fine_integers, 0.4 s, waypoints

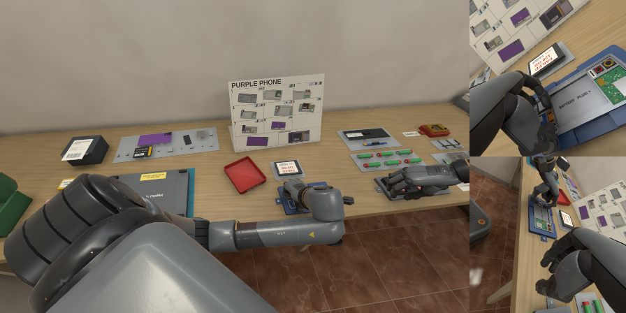R 650 -222 100, 0 -1 -100, -24 97 -1, 21, tips 17 28 124, 25 66 125, 6 66 125, -14 66 121. L 486 50 13, 0 -1 -100, -65 -76 1, 14, tips 17 -25 108, 26 -65 109, 6 -44 65, -13 -42 58. Base. Head 36 49. Camera 113 45 606, 53 38 -76, 59 -81 0
65034,-22154,9991,-3751,31173,-96,2132,1696,2784,12382,2521,6573,12497,560,6557,12488,-1427,6595,12119,48598,5003,1285,29402,-10843,53,1351,1716,-2478,10806,2564,-6541,10910,560,-4416,6466,-1344,-4200,5831,0,0,0,6267,8564

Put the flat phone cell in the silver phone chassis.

65055,-22148,9977,-3752,31175,-98,2133,1720,2855,12395,2490,6554,12514,560,6555,12492,-1471,6584,12123,48641,5011,2346,29398,-10838,47,1279,1725,-2514,10810,2579,-6674,10872,560,-4315,7083,-1344,-4051,6338,1,2,2,6253,8557
